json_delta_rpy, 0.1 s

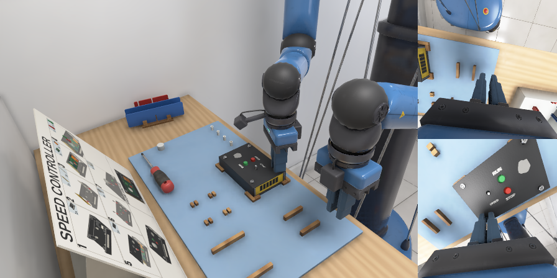R 365 17 57, 0 0 -100, -39 -92 0, 8. L 391 213 95, 0 0 -100, 1 100 0, 12. Camera 774 460 566, -37 -73 -57, -85 52 -10

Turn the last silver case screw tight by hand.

{"right": {"position": {"x": 0.1, "y": -0.7, "z": -0.1}, "rotation": {"roll": 0.0, "pitch": 0.0, "yaw": -11.9}, "grip": 0.05}}
